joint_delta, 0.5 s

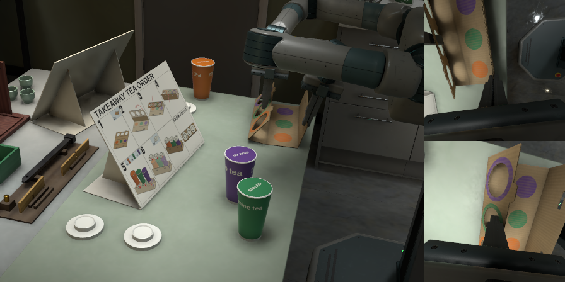R joints 88 29 -95 114 83 -85 -12, 535 -87 867, 4 0 -100, -99 -13 -4, 0. L joints 96 9 -105 139 74 -87 49, 373 14 880, 23 3 -97, -97 -13 -23, 2. Torso joints 662. Base. Camera 269 1657 1712, 22 -84 -50, -96 -28 5

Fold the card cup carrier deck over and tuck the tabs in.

R485515481669390488661540 L493503492494491503494498 B500500500
